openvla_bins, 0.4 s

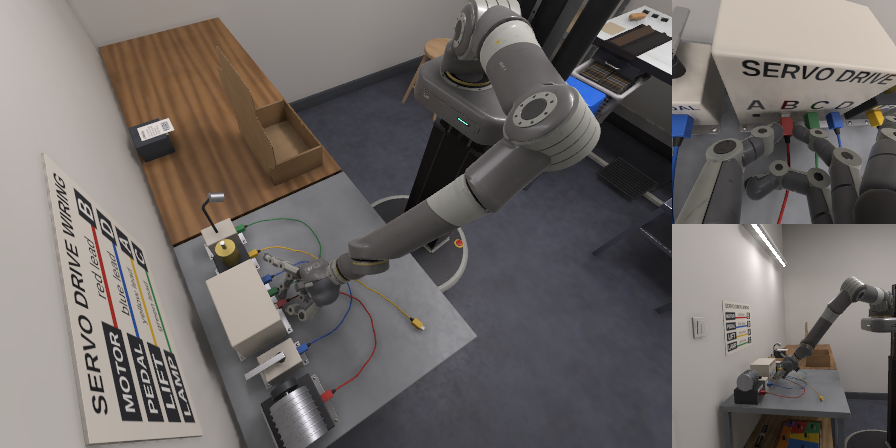R -127 205 835, -72 49 49, -37 -87 33, 11, tips 0 -13 175, 30 125 157, 0 21 178, -30 -25 119. Camera 1669, 1 -54 -84

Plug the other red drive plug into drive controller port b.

125 130 127 128 128 128 0 128 128 128 128 128 128 128 128 128 128 128 128
